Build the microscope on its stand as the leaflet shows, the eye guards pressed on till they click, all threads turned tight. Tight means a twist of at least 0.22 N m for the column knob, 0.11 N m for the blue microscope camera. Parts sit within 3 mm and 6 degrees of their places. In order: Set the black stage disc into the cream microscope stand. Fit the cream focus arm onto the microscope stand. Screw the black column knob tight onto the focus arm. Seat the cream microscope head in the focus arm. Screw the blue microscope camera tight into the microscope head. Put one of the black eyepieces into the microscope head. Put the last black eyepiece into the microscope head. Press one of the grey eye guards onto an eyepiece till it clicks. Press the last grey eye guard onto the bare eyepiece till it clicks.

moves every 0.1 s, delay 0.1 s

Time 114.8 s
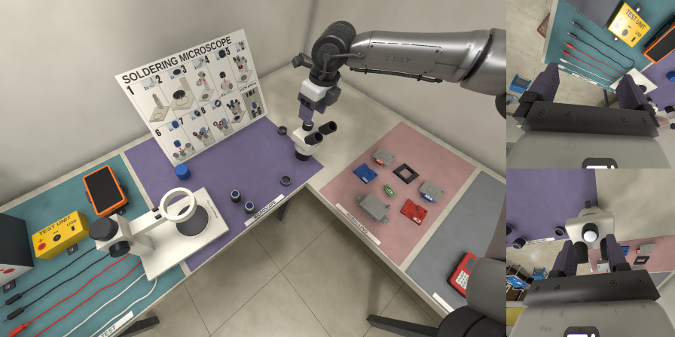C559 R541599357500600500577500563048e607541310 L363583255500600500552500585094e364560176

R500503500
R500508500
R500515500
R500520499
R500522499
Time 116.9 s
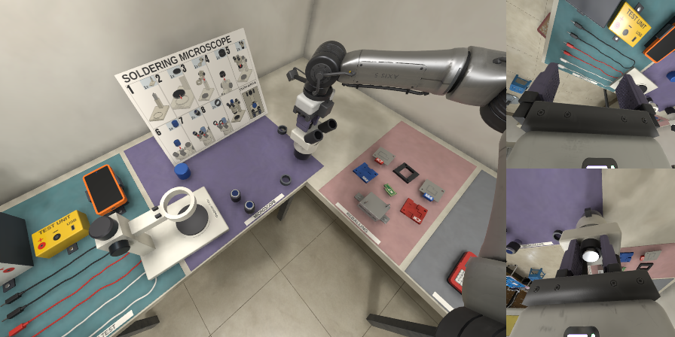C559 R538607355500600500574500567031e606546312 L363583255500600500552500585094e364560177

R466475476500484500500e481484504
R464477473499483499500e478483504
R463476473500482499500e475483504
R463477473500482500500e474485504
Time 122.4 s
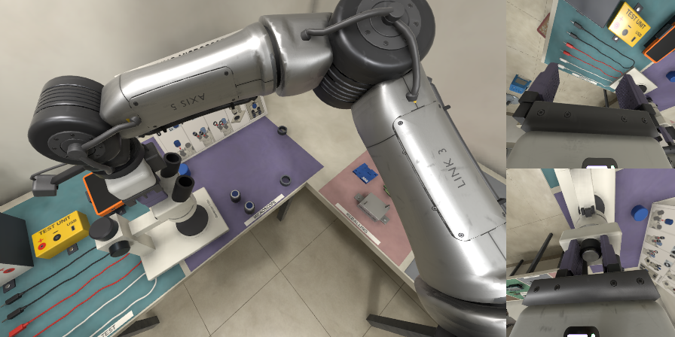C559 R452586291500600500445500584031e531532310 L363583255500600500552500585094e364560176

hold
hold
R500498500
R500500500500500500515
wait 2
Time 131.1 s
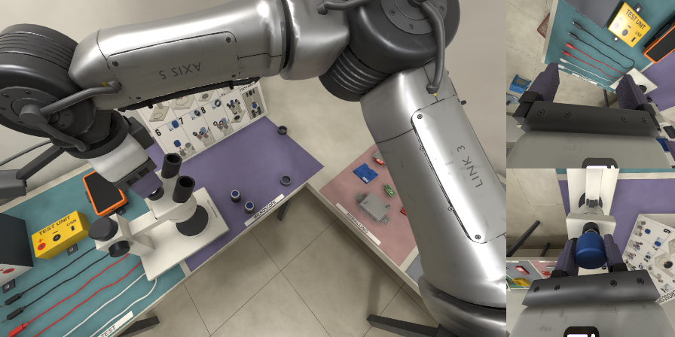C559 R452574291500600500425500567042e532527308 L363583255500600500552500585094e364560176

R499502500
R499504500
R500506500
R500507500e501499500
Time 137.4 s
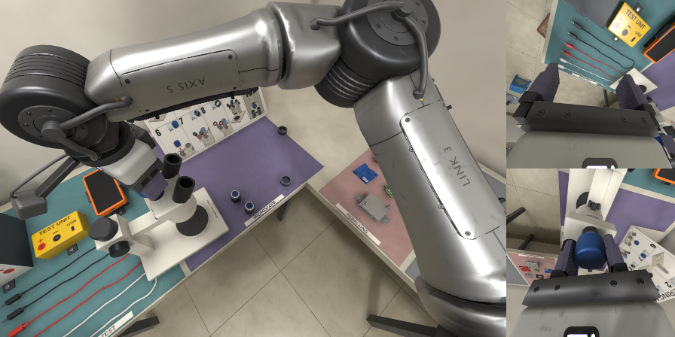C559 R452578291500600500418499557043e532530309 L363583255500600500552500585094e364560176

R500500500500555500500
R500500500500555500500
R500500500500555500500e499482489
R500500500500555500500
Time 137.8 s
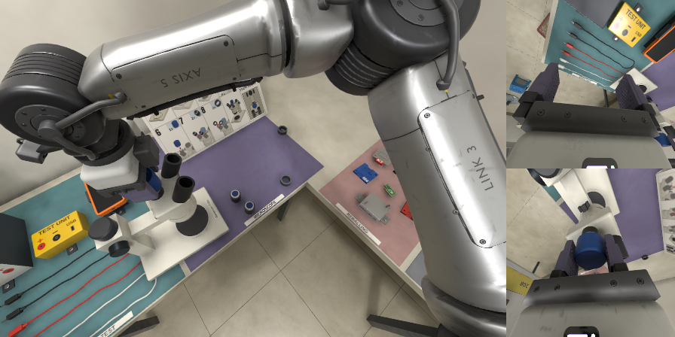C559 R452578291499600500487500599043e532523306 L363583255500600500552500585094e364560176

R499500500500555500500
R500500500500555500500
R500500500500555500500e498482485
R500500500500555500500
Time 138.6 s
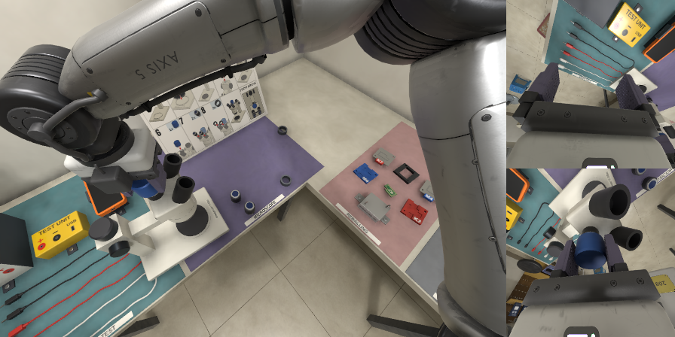C559 R452578290500600500600500493043e530506291 L363583255500600500552500585094e364560176

R500500500500555500500
R500500501500555500500
R500500500500555500500
R501500500500555500500e490484471
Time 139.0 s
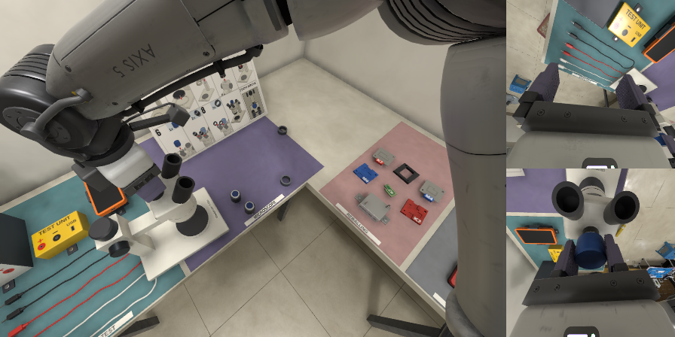C559 R452578291500600500570500428043e528501284 L363583255500600500552500585094e364560176

R501500500500550500500
R501500500500531500500
R501500500500511500500
hold
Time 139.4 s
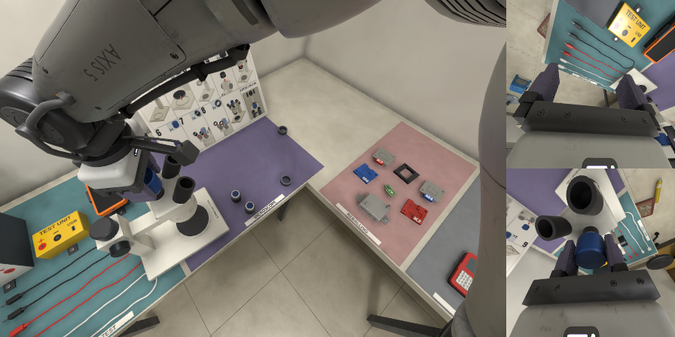C559 R452578291499600500509500400043e524496274 L363583255500600500552500585094e364560176

hold
R501500500500499499510
R501500500500495499509
R501500500500476500500
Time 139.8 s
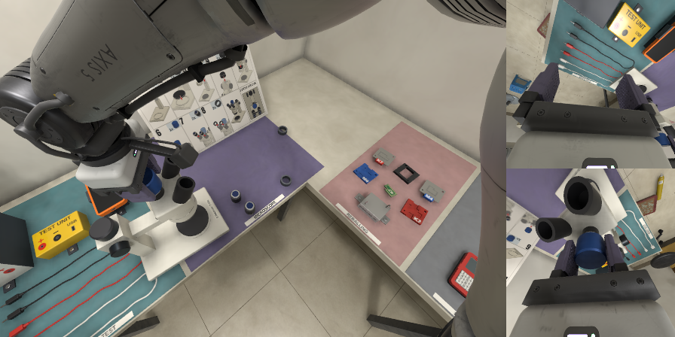C559 R452578291500600500509500400043e524496274 L363583255500600500552500585094e364560176

R501500500500456500500
R501500500501447500500
R500500500500446500500
R499500500500446500500
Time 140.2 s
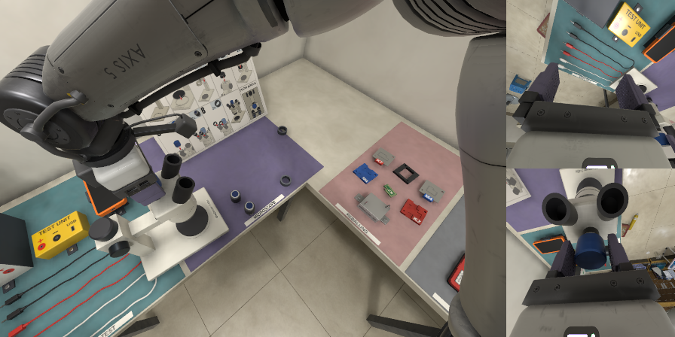C559 R452578290500600500566500425052e527499281 L363583255500600500552500585094e364560176

R499500500500447500500
R500500500500447500500
R500501500500447500500
R500501500500446500500
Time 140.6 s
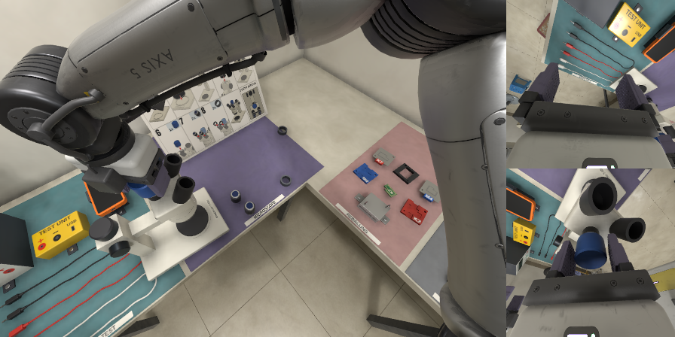C559 R452578291500600500600500496052e530506292 L363583255500600500552500585094e364560176

R500500500500446500500
R500500500500447500500e503515514
R500500500500447500500
R500500500500446500500
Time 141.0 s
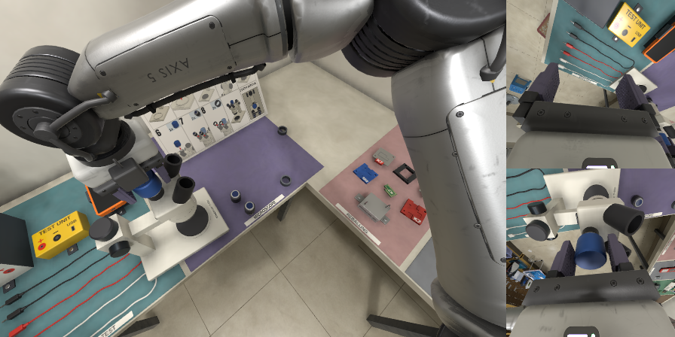C559 R452578291500600500571500570052e532514299 L363583255500600500552500585094e364560176

R500500500500446500500
R500500500500447500500
R500501500500447500500e500514509
R500501500500446500500
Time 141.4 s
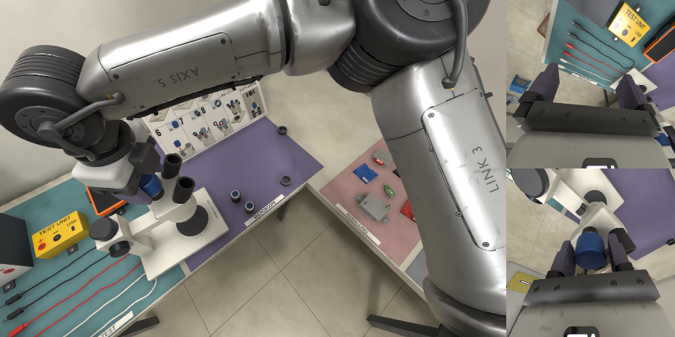C559 R452578291500600500498500600052e532522305 L363583255500600500552500585094e364560176

R500500500500446500500
R500500500500447500500
R500500500500447500500
R500500500500446500500e499512505
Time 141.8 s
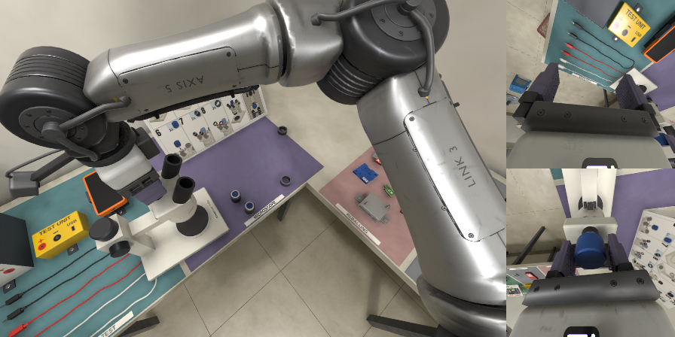C559 R452578291500600500426500567052e532529309 L363583255500600500552500585094e364560176

R500500500500450500488
R500500500500470500500
R500500500500490500500
hold
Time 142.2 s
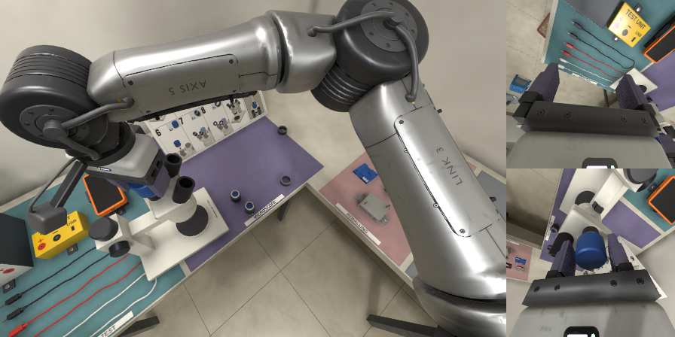C559 R452578291500600500401500516049e532533311 L363583255500600500552500585094e364560176

R500501500500504500500
R500501500500524500500
R500501500500544500500
R500501500500553500500e501484493
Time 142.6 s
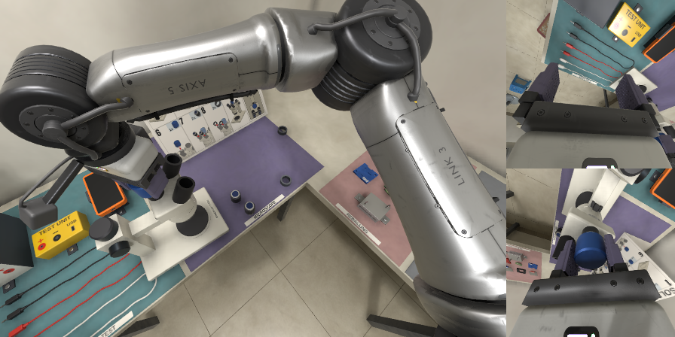C559 R452578291500600500408500539043e532533311 L363583255500600500552500585094e364560176

R500501500500555500500
R500501500500555500500
R500501500500555500500
R499501500500555500500e500483490
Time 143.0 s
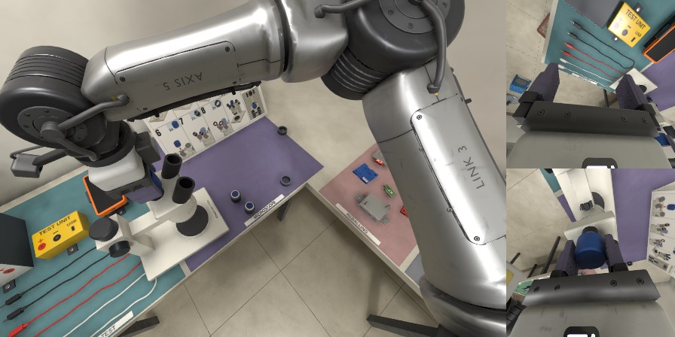C559 R452578291500600500476500597043e532525307 L363583255500600500552500585094e364560176

R499501500500555500500
R500501500500555500500
R500501500500555500500
R500501501500555500500e498481485
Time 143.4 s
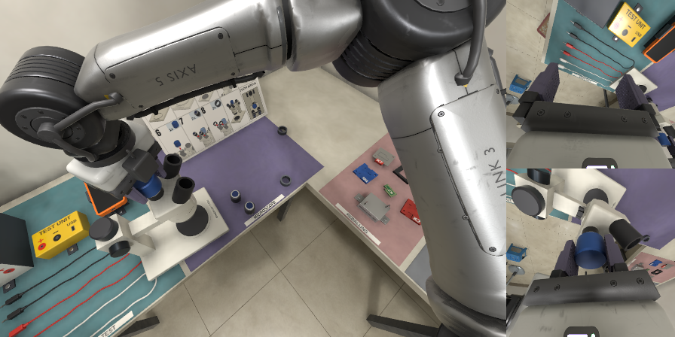C559 R452578290500600500547500588043e532519303 L363583255500600500552500585094e364560176

R500501501500555500500
R500501501500555500500
R500501501500555500500
R500501501500555500500
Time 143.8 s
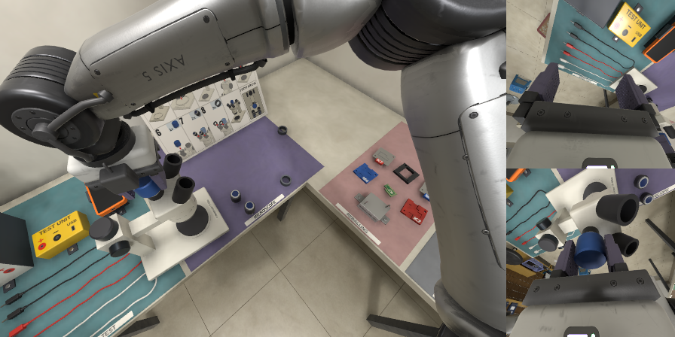C559 R452578290499600500597501525043e531511297 L363583255500600500552500585094e364560176

R500501501500555500500
R500501501500555500500e493482477
R501501501500555500500
R501501501500555500500
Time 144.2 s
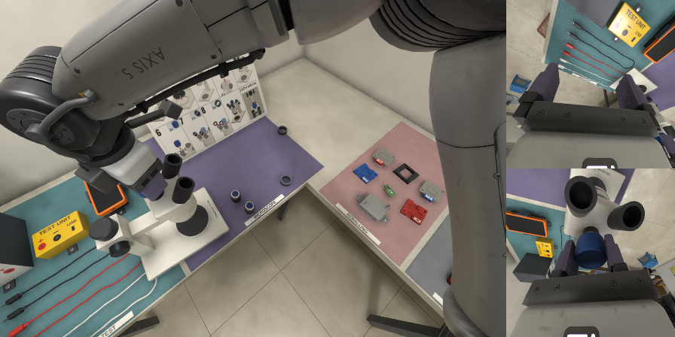C559 R452578290499600500583500445043e529504288 L363583255500600500552500585094e364560176

R501501501500551500500
R501501501500532500500
hold
hold
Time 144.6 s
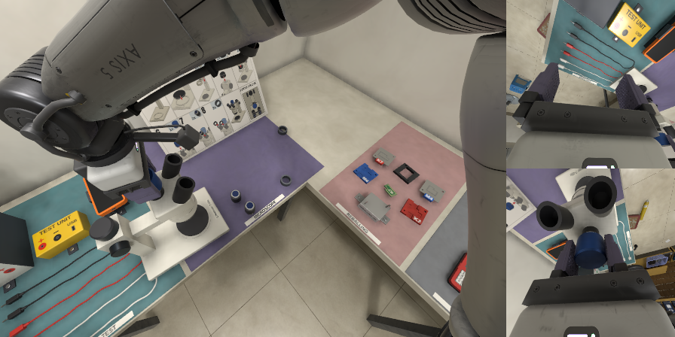C559 R452578291499600500538500407043e526498280 L363583255500600500552500585094e364560176

hold
R501501501500499499509
R501501501501495499500
R501501500501477500500
R501501500500458500500
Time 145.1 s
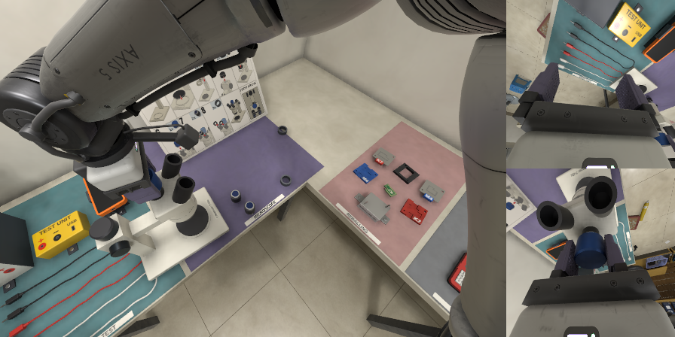C559 R452578291499600500550501413043e527499281 L363583255500600500552500585094e364560176

R501501500500449499500
R500500500500448500500
R499500500500448500500
R500500500501449500500
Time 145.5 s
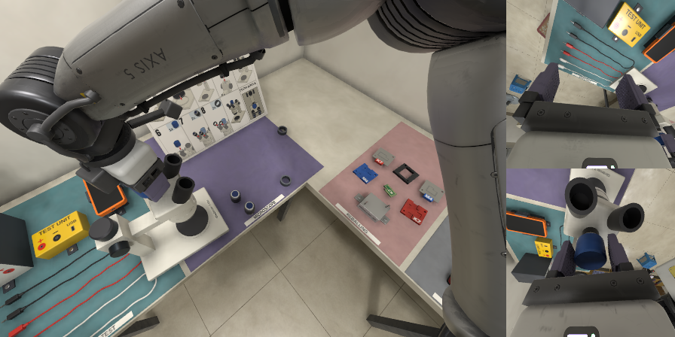C559 R452578291500600500593500464052e529504289 L363583255500600500552500585094e364560176

R500500500500449500500
R500500500500449500500e504515515
R500500500500449500500
R500500499500449500500
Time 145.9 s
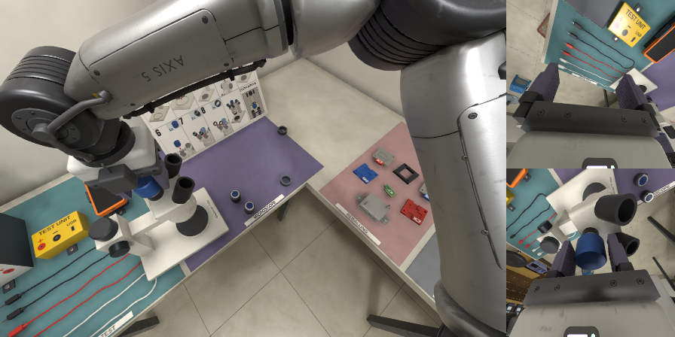C559 R452578291500600500588500548052e531513298 L363583255500600500552500585094e364560176

R500500500500450500500
R500500500500449500500
R500500500500449500500e501515511
R500501500500449500500
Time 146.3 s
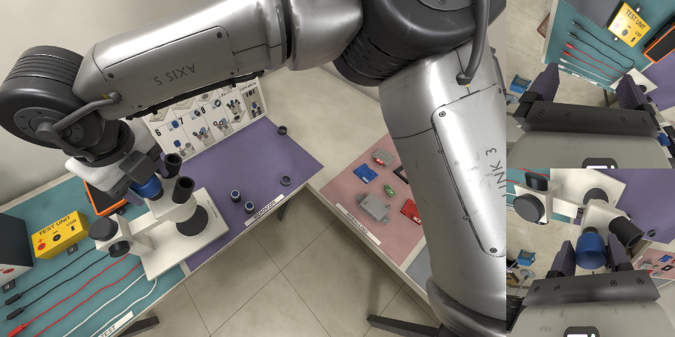C559 R452578291500600500538500592052e532519303 L363583255500600500552500585094e364560176

R500501500500449500500
R500500500500449500500
R500500500500449500500e499512507
R500500500500450500500
